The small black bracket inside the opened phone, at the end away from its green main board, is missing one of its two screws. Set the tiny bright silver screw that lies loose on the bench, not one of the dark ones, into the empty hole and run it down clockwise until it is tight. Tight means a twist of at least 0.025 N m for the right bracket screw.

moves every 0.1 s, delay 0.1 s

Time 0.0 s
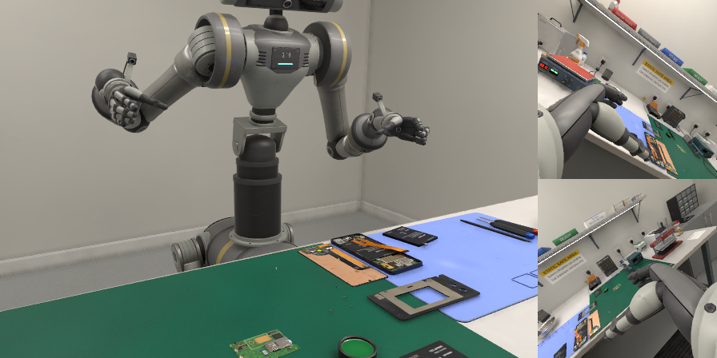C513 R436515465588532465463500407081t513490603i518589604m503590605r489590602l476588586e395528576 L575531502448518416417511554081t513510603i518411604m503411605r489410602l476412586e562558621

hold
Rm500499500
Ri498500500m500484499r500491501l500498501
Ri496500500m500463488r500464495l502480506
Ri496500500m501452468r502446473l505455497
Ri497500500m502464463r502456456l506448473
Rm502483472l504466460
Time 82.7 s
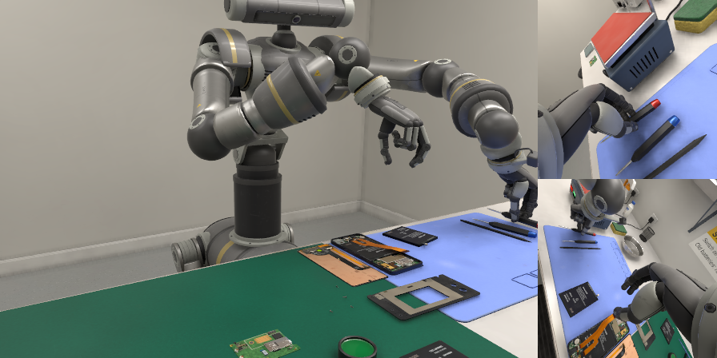C513 R555536435500600499589499454031t513518604i520561605m505561605r492534556l482533550e467529464 L625568457494600494410492458006t512471605i520453605m505452605r492464548l482465543e608500526

L485487496486504493500e512486513
L486492495484505492500
L486491495484505491500
L485491496484504491500
L486491495483504492500
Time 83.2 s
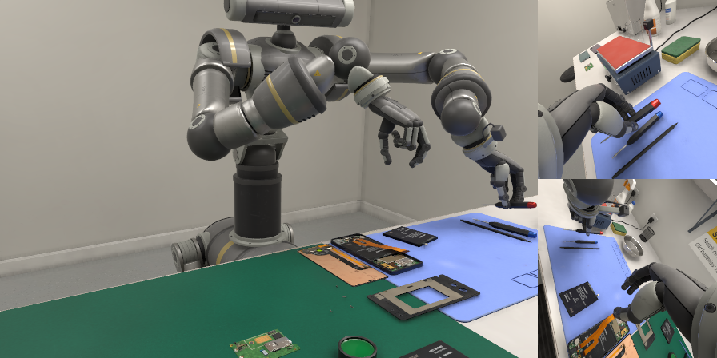C513 R555535435500600499589499454031t513518604i520561605m505561605r492534556l482533550e467529464 L618561454507594467406495467006t512471605i520453605m505452605r492464548l482465543e614493532

L486492495483505492500
L486493495484505492500e506509508
L487495496483505494500e507520511
L489497496482506495500e508526515
L490497497482506496500e507528516
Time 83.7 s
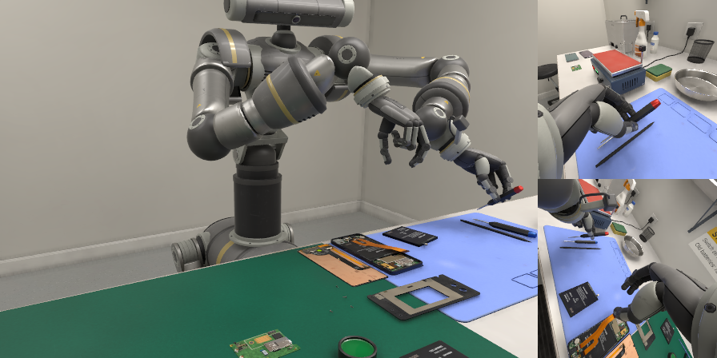C513 R555535435500600499589499454031t513518604i520561605m505561605r492534556l482533550e467529464 L611557451514580441403499475006t512471605i520453605m505452605r492464548l482465543e617497536

L490498497482506497500e505530516
L490499497482506497500e503531516
R503500500 L491499497482506497500e501530515
R515499503500501500500 L490499496482507497500e499534516
R528497505500502500500 L490499496482507497500e495541519
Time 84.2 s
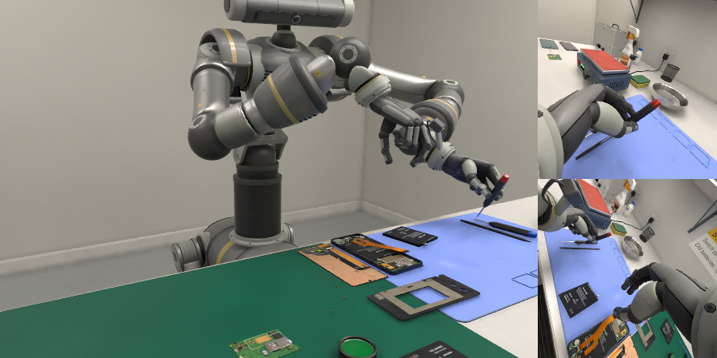C513 R556535435500600499589499454031t513518604i520561605m505561605r492534556l482533550e468529464 L605555448509552415401498488006t512471605i520453605m505452605r492464548l482465543e619512545

R535496506500503500500 L491501496482506497500e490547521
R536495505500503500500 L492500496481505497500e485549522
R535496505500503500500 L492503497481505498500e478554523
R535497506500503500500 L494505497481505499500e468559525
R535498507 L495506497480504500500e454563526
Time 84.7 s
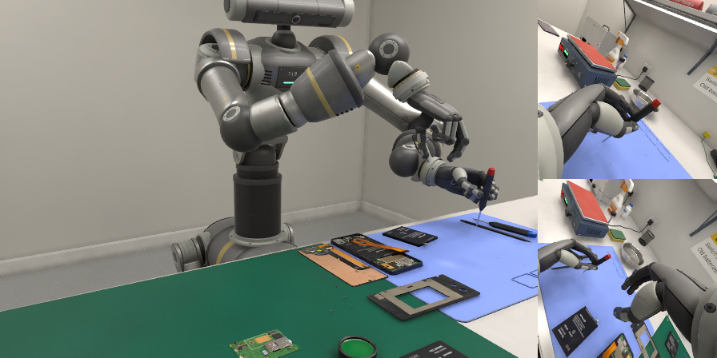C513 R575533438500600500586500449031t513518604i520561605m505561605r492534556l482533550e484525465 L600554446500521402400499499006t512471605i520453605m505452605r492464548l482465543e613537556

R535498507499502500500 L496505498482504500500e442560523
R533499507 L498505500489502499500e457538514
R530501507500502500500 L500503501e482514505
R524504507
R518505506
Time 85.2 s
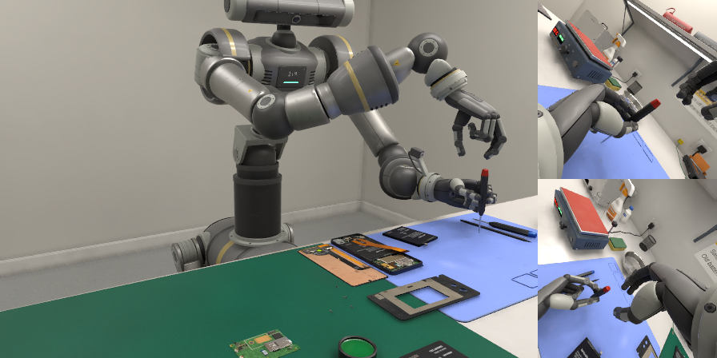C513 R592533442499600500584500446031t513518604i520561605m505561605r492534556l482533550e500519469 L599556445496500400400500504006t512471605i520453605m505452605r492464548l482465543e593560565

R514504505
R511503504 L500500500
R507502503
hold
hold
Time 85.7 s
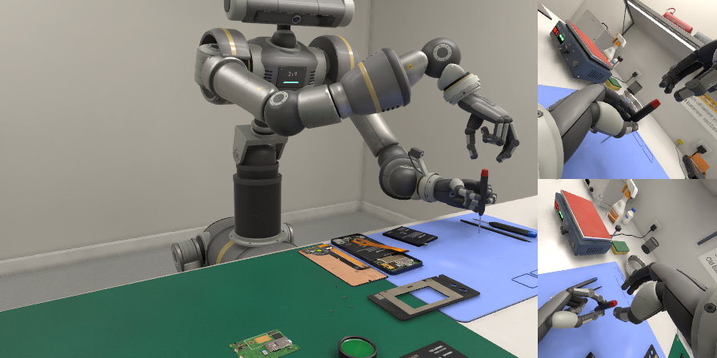C513 R598535444500600499584500446031t513518604i520561605m505561605r492534556l482533550e506518472 L599556445496500400400500504006t512471605i520453605m505452605r492464548l482465543e593560565

hold
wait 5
R499508499502500498500
R499517498504500497500
R500520498503500498500
R501518500
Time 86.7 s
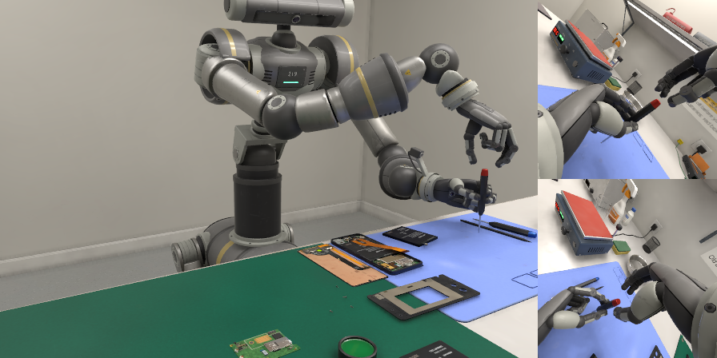C513 R598538444502600502584499446031t513518604i520561605m505561605r492534556l482533550e505520473 L599556445496500400400500504006t512471605i520453605m505452605r492464548l482465543e593560565

R500516501
R500514501
R500512500
R501508500
R500504500
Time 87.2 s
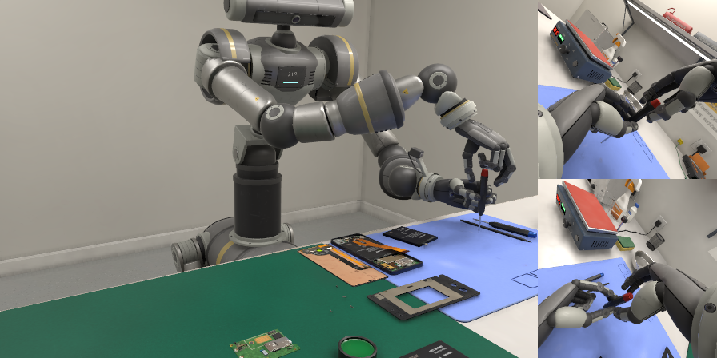C513 R598547444503600503584499446031t513518604i520561605m505561605r492534556l482533550e504525474 L599556445496500400400500504006t512471605i520453605m505452605r492464548l482465543e593560565

hold
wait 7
Rt500503500i500497500m500497500
Rt500505500i500495500m500495500
hold
Rt500504500i500495500m500495500
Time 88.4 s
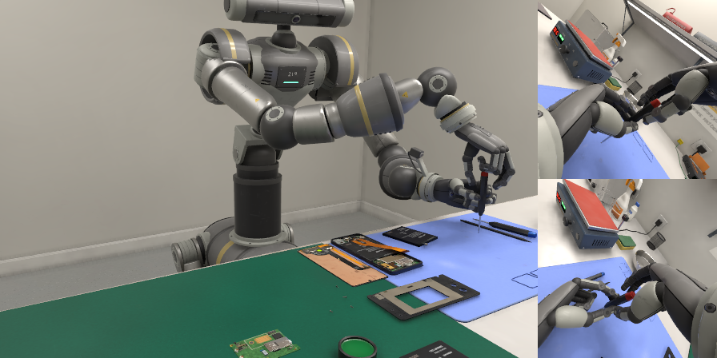C513 R598548444503600503584499446026t513520604i520559605m505559605r492534556l482533550e504525474 L599556445496500400400500504006t512471605i520453605m505452605r492464548l482465543e593560565

Rt500504500i500495500m500495500
Ri500495500m500495500
Rt500503500i500495500m500495500
Rt500504500i500495500m500495500
Ri500495500m500495500
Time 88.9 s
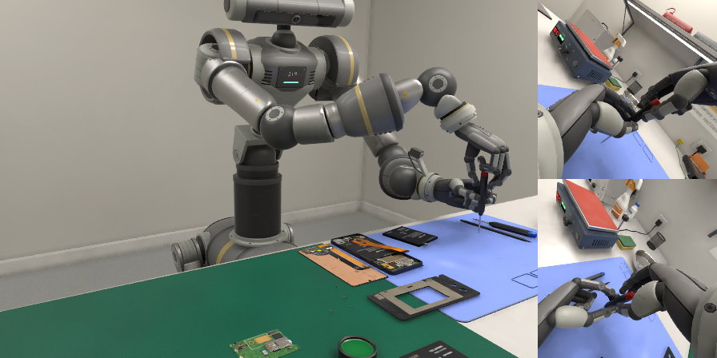C513 R598548444503600503584499446013t513525604i520551605m505551605r492534556l482533550e504525474 L599556445496500400400500504006t512471605i520453605m505452605r492464548l482465543e593560565

Rt500504500i500495500m500495500
Rt500499500i500495500m500495500
Ri500500499m500495500
Rt500508497i499496498m500498498
Rt501518494i498494497m499496497r500500498l501500498
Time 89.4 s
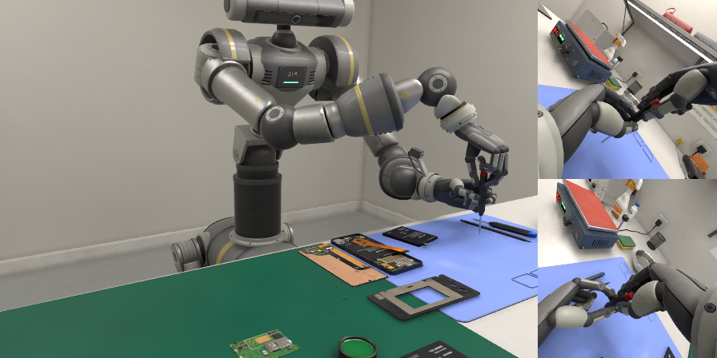C513 R598548444503600503584499446007t513526605i520546606m505545606r492534556l482533550e504525474 L599556445496500400400500504006t512471605i520453605m505452605r492464548l482465543e593560565

Rt502519494i498493498
Rt502515495m499495497r500500497
Ri498492497l501500498 Lm500507497r500499499
Rt502513496i498491496r500500498
Rr500500498l500500498
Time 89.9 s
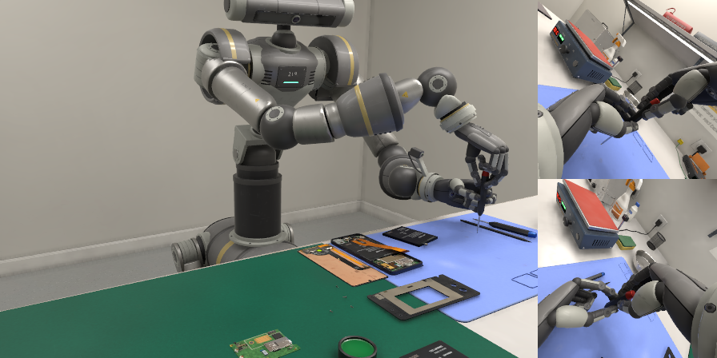C513 R598548444503600503584499446004t512530604i520547606m504545604r492534553l483533548e504525474 L599556445496500400400500504006t512471605i520453605m505452605r492464547l482465543e593560565

hold
Rr500500498l500500498
hold
Rr500500498l500501498
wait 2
Rr500501499l500501499
Lt501488496i499506498m500505498
Lt500498500i500501500m500501500
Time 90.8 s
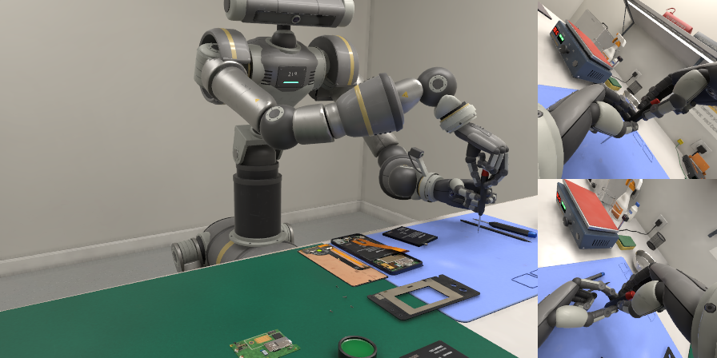C513 R598548444503600503584499446004t512529604i520547605m504544604r492534549l482534544e504525474 L599556445496500400400500504006t512471605i520453605m505452605r492463547l482465543e593560565

Lt500501500i500499500m500499500
Rr499501499
Lt500500499i500499500m500499500
Lt500501500i500499500m500499500
Lt500504500i500496500m500496500
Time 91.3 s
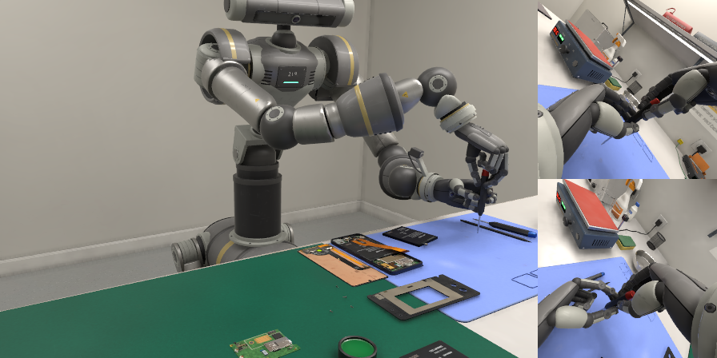C513 R598548444503600503584499446004t512529604i520547605m504544604r491535548l482535543e504525474 L599556445496500400400500504010t512474605i520451606m505451605r492463547l482465543e593560565

Lt500506500i500492500m500492500r500500502l500501503
Lt500507500i500491500m500491500r500502505
Rm501496498r500501499 Lt500505499r500503505l501502503
Lr500501504l501502503
Lr500500503
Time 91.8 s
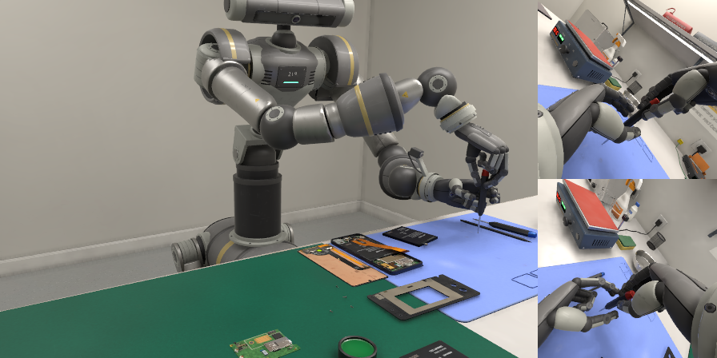C513 R598548444503600503584499446004t512529604i520547605m505545604r491536547l482535543e504525474 L599556445496500400400500504027t512481605i520441606m505441605r492466552l482467546e593560565

hold
Lt500499500l500500501
Lr500500501
Ll500500501
hold
Lr500501501l500499501
hold
Rt502518493i498489496m499494497 L500500501
Rt503519492i498488495m499493496 L500500505
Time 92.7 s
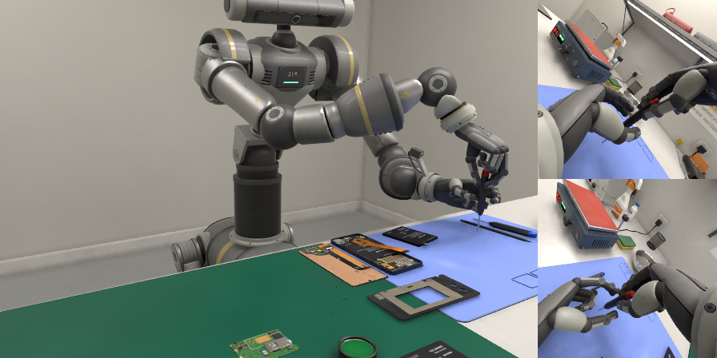C513 R598548444503600503584499446004t513529604i520547605m506545605r491536547l482535543e504525474 L599556445496500400400500504027t512480604i520441606m505441605r492466555l482467550e593560565

Rt503520492 L500500509e496505509
Rt503519492 L500500512e494507512
L500500511e495506512
L501500506
hold
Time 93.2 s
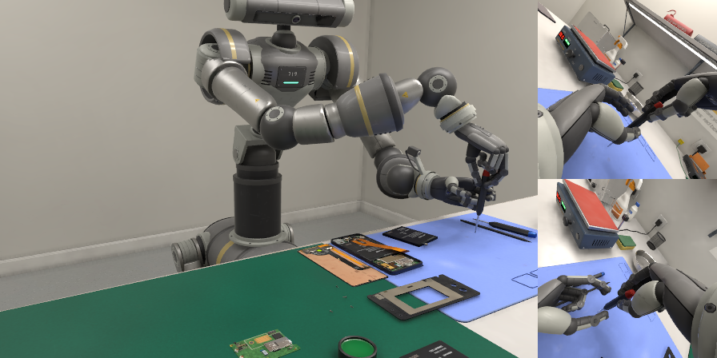C513 R598548444503600503584499446003t513530604i521547605m506545604r491536547l482535543e504525474 L599555450496500400400500504027t512480604i520441606m505441605r492466555l482467550e591563570

hold
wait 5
R489489495498493498500 L497496507502501496500t500498500i500504500m500503500e498502508
R478479490496485496500 L494493513504501492500t500495500i500506500m500505500e495505514
R472478489496482496500t504519492i496486494m499492496 L490493506505502487500t500491500i500506500m500505500e491507509
R472484491497482497500t503518493i496487495m499493497 L490497496505503485500t500496500i500507500m500505500e492505499
